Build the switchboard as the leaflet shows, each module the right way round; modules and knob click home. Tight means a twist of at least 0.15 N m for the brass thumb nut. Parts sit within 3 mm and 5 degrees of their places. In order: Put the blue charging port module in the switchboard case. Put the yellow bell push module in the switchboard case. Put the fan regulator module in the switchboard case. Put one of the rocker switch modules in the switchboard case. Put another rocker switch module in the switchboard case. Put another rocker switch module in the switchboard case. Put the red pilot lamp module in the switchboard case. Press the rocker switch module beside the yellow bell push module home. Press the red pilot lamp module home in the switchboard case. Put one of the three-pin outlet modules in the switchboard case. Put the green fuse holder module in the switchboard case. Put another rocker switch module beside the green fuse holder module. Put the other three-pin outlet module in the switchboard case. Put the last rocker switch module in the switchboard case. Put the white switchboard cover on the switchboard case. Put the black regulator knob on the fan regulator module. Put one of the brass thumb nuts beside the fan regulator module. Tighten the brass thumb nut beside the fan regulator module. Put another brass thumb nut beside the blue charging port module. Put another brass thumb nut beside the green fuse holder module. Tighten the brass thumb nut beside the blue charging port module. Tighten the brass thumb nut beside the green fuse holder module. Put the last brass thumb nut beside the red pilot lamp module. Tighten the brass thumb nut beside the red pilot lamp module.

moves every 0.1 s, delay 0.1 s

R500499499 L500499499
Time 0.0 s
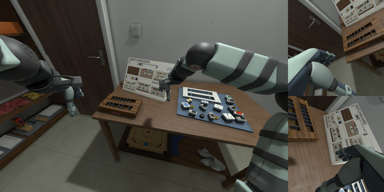C536 R524571355500600500473499596081t513490603i518589604m503590605r489590602e581528289 L439556315499600499526499404081t513510603i518411604m503411605r489410602e413515235

R500497499 L500498499
R500493499e499493501 L500493499e500493501
R500486499e500486501 L500486498e499486501
R500479498e499480501 L500479498e500480501
R500474498e498477500 L500474499e502478501
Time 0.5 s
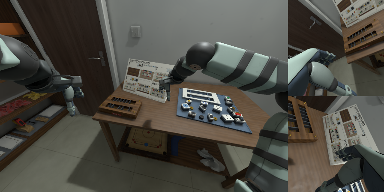C536 R524571355500600500474500596081t513490603i518589604m503590605r489590602e581528289 L439555315499600499526499404081t513510603i518411604m503411605r489410602e413515234

R499472499e497476500 L500472499e503477501
R500476499e498478501 L500476499e501478501
R500478499e499479501 L500478499e500479501
R500479499e499479501 L499480499e500479501
R500479499e499479501 L500479499e500479501
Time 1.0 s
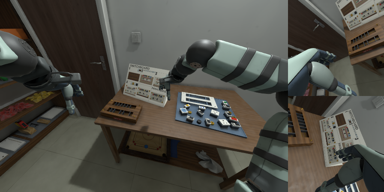C536 R524570355500600500473500596081t513490603i518589604m503590605r489590602e580527289 L439554315499600499526499404081t513510603i518411604m503411605r489410602e414515234

R500477499e499479501 L500478498e500479501
R500478499e499479501 L500478498e500479501
R500478499e499479501 L500478499e500479501
R500479498e499479501 L500478499e500479501
R499479498e499479501 L500479499e500479501
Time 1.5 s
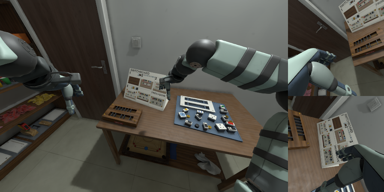C536 R524569355500600500473500596081t513490603i518589604m503590605r489590602e581527288 L439554315499600499526499404081t513510603i518411604m503411605r489410602e414515234

R500480499e500480502 L500481499e498480501
R500485499e501482503 L499486498e496481502
R500492499 L499492498e497489502
L500497499
hold
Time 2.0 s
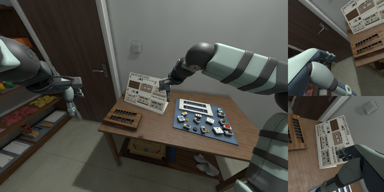C536 R524572355500600500473500596081t513490603i518589604m503590605r489590602e581528289 L439556315499600499526499404081t513510603i518411604m503411605r489410602e413515235

L500499499
hold
hold
B501497498
B504491494
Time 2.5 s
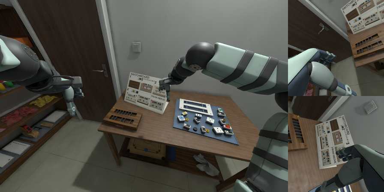C536 R524571355500600500473500596081t513490603i518589604m503590605r489590602e581528289 L439556315499600499526499404081t513510603i518411604m503411605r489410602e413515235

B508482487
R503501501 B512472481
B515464476
B518456471
B520450466
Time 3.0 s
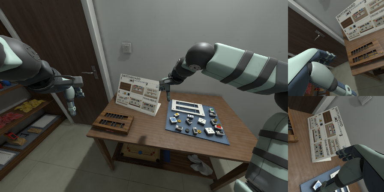C536 R524571355500600500474500596081t513490603i518589604m503590605r489590602e582528289 L439556315499600499526499404081t513510603i518411604m503411605r489410602e414515235

B522444462
B524441459
B525437457
B526434455
B526434455
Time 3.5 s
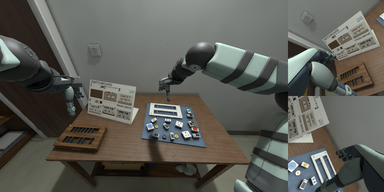C536 R524571355500600500473500596081t513490603i518589604m503590605r489590602e582528289 L439556315499600499526499404081t513510603i518411604m503411605r489410602e414515234

B526434455
B525436457
B524439459
B523442461
B521448464
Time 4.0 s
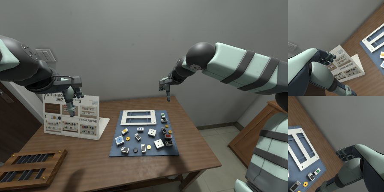C536 R524571355500600500473500596081t513490603i518589604m503590605r489590602e581528288 L439556315499600499526499404081t513510603i518411604m503411605r489410602e413515234

B518455469
B516462473
B513470479
B510478485
B505487491
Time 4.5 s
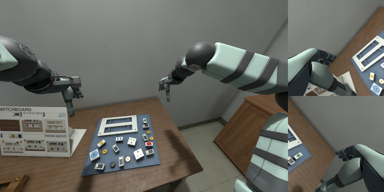C536 R523571354500600500473500596081t513490603i518589604m503590605r489590602e580528288 L438556314499600499526499404081t513510603i518411604m503411605r489410602e412515233

hold
hold
hold
hold
hold
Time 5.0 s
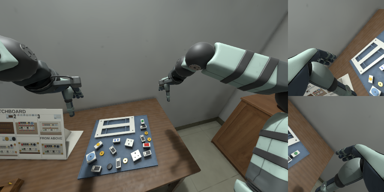C535 R524571355500600501473499596081t513490603i518589604m503590605r489590602e582528289 L439556315499600499526500404081t513510603i518411604m503411605r489410602e414515235

hold
hold
hold
hold
hold
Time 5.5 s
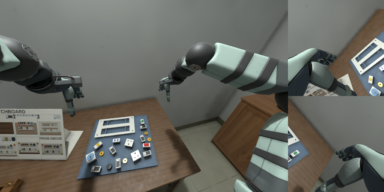C536 R524571355500600500473500596081t513490603i518589604m503590605r489590602e581528289 L439556315499600499526499404081t513510603i518411604m503411605r489410602e413515235

hold
hold
Li501500500r500511501
Lm501500500r500539494
Li502500500m502500500r501552474
Lr502543458
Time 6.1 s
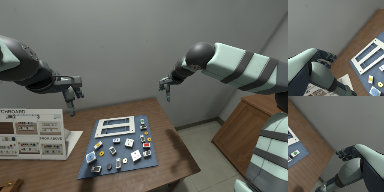C536 R524571355500600500473500596081t513490603i518589604m503590605r489590602e581528289 L439556315499600499526499404081t513510603i519411604m504411605r490445597e413515235

Lr502521459
Lr501505476
hold
Lt500499500i500503501m500501500r500500497
L502508501500505500500t500496501i500507501m500504500
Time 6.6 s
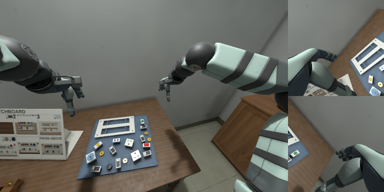C536 R524571355500600500473500596081t513490603i518589604m503590605r489590602e581528289 L439556315499600499526499404081t513510603i520411604m505411605r492466556e413515234

L504519504500513500500t500493501i500510501m500508500
L506534508500523500500t500491501i500511500m500510500
L509546511501532500500t500489501i500505500m500511500
L511554512501537500500t500495500i500504500m500505500
L512557513500539499500t500496500i500503500m500505500
